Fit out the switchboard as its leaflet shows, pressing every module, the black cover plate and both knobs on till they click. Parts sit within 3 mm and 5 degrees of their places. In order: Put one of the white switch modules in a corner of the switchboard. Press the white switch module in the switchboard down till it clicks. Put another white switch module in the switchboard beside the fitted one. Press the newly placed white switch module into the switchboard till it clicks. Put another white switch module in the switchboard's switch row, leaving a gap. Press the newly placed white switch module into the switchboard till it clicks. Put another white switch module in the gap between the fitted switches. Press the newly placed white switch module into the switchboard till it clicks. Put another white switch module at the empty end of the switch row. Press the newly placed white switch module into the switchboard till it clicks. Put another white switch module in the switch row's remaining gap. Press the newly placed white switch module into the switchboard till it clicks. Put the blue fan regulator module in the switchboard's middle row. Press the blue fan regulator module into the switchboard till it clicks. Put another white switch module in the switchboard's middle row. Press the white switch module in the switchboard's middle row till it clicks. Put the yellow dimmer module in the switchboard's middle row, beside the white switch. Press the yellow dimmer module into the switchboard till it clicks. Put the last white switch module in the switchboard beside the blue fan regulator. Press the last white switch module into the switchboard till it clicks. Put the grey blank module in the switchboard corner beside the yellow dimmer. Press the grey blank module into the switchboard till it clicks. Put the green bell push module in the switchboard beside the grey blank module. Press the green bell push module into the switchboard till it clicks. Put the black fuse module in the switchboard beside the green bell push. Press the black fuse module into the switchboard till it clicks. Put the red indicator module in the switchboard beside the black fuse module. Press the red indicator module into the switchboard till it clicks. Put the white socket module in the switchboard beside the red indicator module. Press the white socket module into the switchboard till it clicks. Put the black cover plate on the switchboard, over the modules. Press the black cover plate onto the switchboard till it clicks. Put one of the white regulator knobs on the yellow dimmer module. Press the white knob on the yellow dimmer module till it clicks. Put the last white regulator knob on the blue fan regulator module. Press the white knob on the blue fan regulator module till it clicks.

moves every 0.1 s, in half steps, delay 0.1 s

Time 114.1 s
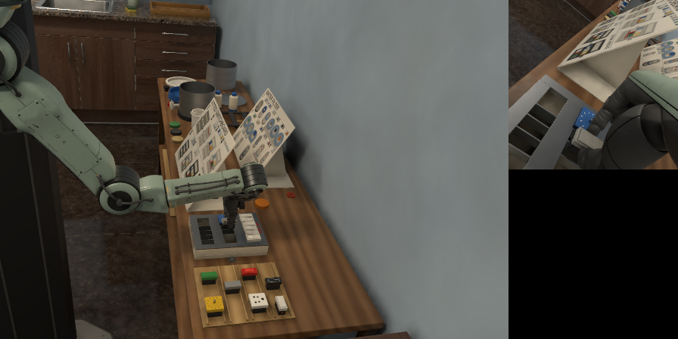C530 R507714534499600502478498598007t520539648i522575650m508554576r487551567e435662485

hold
R500500498500504500500
R503500496500508500500t504516495
R500508498
R500516500
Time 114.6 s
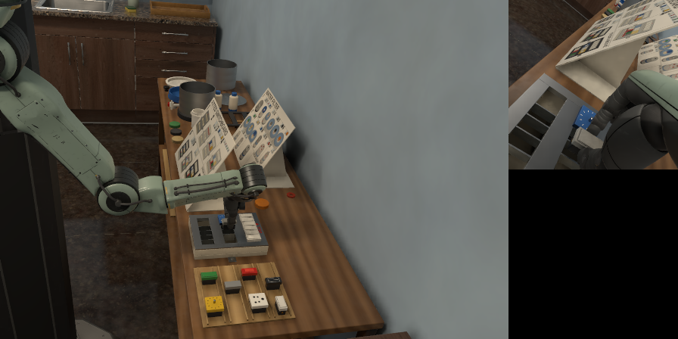C530 R507714534499600502481498598007t520539648i522575650m508554576r487551567e435663484

R500522500
R500524500
R500524500
R498522500
R498516500
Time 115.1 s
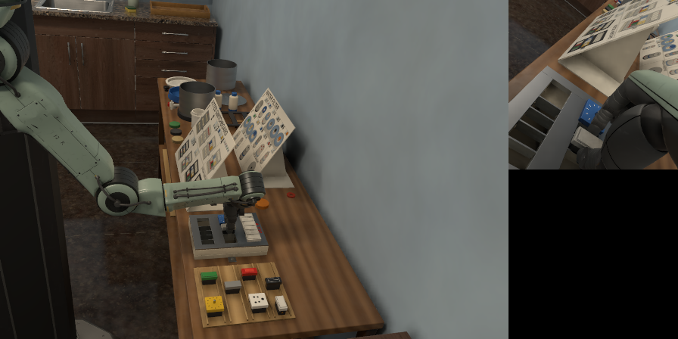C530 R507720534499600502481497598007t521539648i522575650m508554576r487551567e435663484

hold
hold
hold
R500500498t501512496i501488496
Rt500504499i500496499
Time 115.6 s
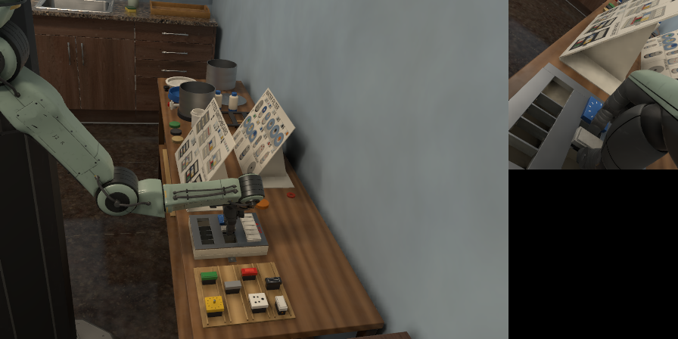C530 R507721534500600502481498598007t521539648i522575650m508554576r487551567e434663484

R500498500t500499500i501500500
R500496500i501500500
R500496500t500499500i500501500
R500492500
R498472500t500497500i499502500
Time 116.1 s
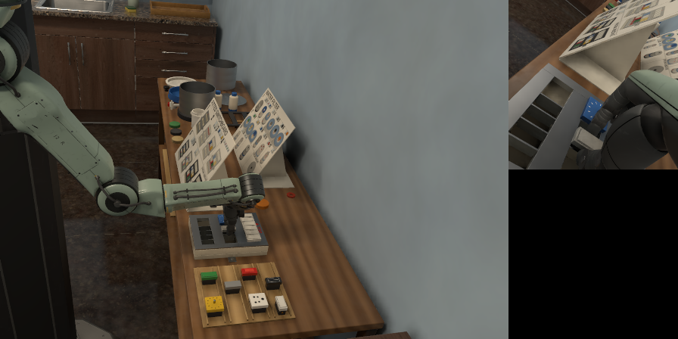C530 R507721534499600502482498598010t520537648i522577650m508554576r487551567e434663484

R501456496t500492500i499507500m500499504r500499503
R507468475490502499500t500489500i499511500m500498508r500499506
R514488453480502497500t500487500i499512500m500498509r500499507
R511502461484500498500t500490500i499509500m500499508r500499507
R507510481m500500506r500499506
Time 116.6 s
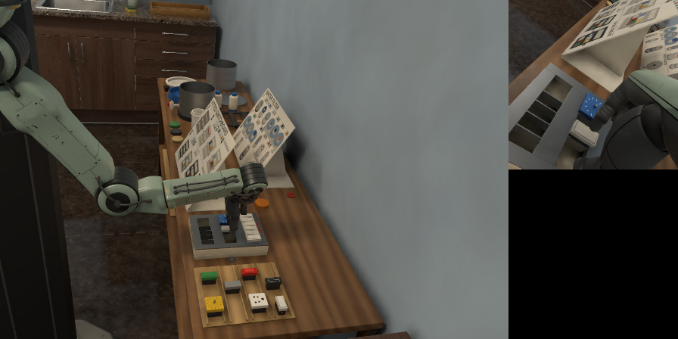C530 R509714527501600494482506598027t520525648i520589650m508552584r487550574e435663484

R501520492r500498505
R500522498r500499503
R498524498
R498530498m500500501
hold
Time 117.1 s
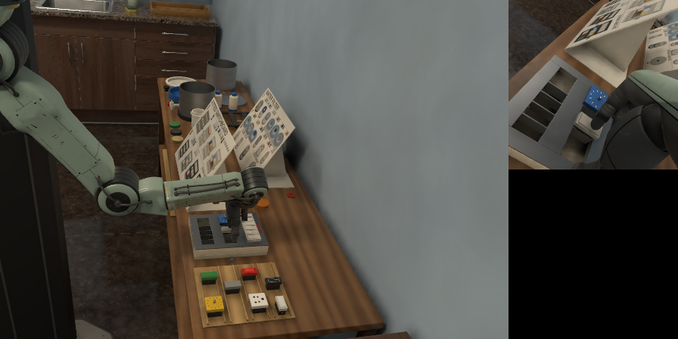C530 R510717526501600494482506598032t520521648i520591650m508552589r487548580e436662483

R498520498
Ri499503501
hold
R498516498i499502501
R499494496494506499500
R499468494496512499500
